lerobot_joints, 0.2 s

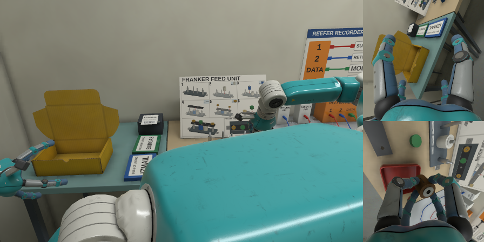R joints 82 72 -69 129 -110 90 -38, 450 -275 116, 43 -16 -89, 32 -89 32, 30, tips 0 -20 123, 22 0 123, 0 24 123, -21 0 123. L joints 2 42 48 123 -82 88 -129, 373 426 182, 69 -62 -37, -71 -68 -19, 126, tips 0 73 123, 73 0 123, 0 -73 123, -73 0 123. Torso joints 398. Base. Camera -232 238 532, 88 -27 -40, -31 -95 -3
{"right_j1.pos": 81.7, "right_j2.pos": 71.6, "right_j3.pos": -68.5, "right_j4.pos": 129.0, "right_j5.pos": -109.6, "right_j6.pos": 90.2, "right_j7.pos": -37.8, "right_grip.pos": 24, "right_thumb_x.pos": 0.0, "right_thumb_y.pos": -20.2, "right_thumb_z.pos": 122.9, "right_index_x.pos": 22.4, "right_index_y.pos": 0.0, "right_index_z.pos": 122.9, "right_middle_x.pos": 0.0, "right_middle_y.pos": 23.5, "right_middle_z.pos": 122.7, "right_ring_x.pos": -20.8, "right_ring_y.pos": 0.0, "right_ring_z.pos": 122.5, "left_j1.pos": 1.8, "left_j2.pos": 42.0, "left_j3.pos": 47.7, "left_j4.pos": 123.0, "left_j5.pos": -81.7, "left_j6.pos": 87.8, "left_j7.pos": -128.5, "left_grip.pos": 100, "left_thumb_x.pos": 0.0, "left_thumb_y.pos": 72.7, "left_thumb_z.pos": 123.1, "left_index_x.pos": 72.8, "left_index_y.pos": 0.0, "left_index_z.pos": 123.1, "left_middle_x.pos": 0.0, "left_middle_y.pos": -72.8, "left_middle_z.pos": 123.1, "left_ring_x.pos": -72.8, "left_ring_y.pos": 0.0, "left_ring_z.pos": 123.1, "t1.pos": 398.4, "forward.pos": 0.0, "left.pos": 0.0, "turn_left.pos": 0.0}

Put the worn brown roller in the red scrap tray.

{"right_j1.pos": 78.5, "right_j2.pos": 74.1, "right_j3.pos": -69.4, "right_j4.pos": 134.4, "right_j5.pos": -112.0, "right_j6.pos": 90.0, "right_j7.pos": -33.6, "right_grip.pos": 12, "right_thumb_x.pos": 0.0, "right_thumb_y.pos": -8.6, "right_thumb_z.pos": 117.7, "right_index_x.pos": 4.7, "right_index_y.pos": 0.0, "right_index_z.pos": 114.9, "right_middle_x.pos": 0.0, "right_middle_y.pos": 5.9, "right_middle_z.pos": 115.5, "right_ring_x.pos": -5.3, "right_ring_y.pos": 0.0, "right_ring_z.pos": 115.4, "left_j1.pos": 1.8, "left_j2.pos": 42.0, "left_j3.pos": 47.7, "left_j4.pos": 123.1, "left_j5.pos": -81.8, "left_j6.pos": 87.8, "left_j7.pos": -128.5, "left_grip.pos": 100, "left_thumb_x.pos": 0.0, "left_thumb_y.pos": 72.7, "left_thumb_z.pos": 123.1, "left_index_x.pos": 72.8, "left_index_y.pos": 0.0, "left_index_z.pos": 123.1, "left_middle_x.pos": 0.0, "left_middle_y.pos": -72.8, "left_middle_z.pos": 123.1, "left_ring_x.pos": -72.8, "left_ring_y.pos": 0.0, "left_ring_z.pos": 123.1, "t1.pos": 398.4, "forward.pos": -0.1, "left.pos": 0.0, "turn_left.pos": 0.0}
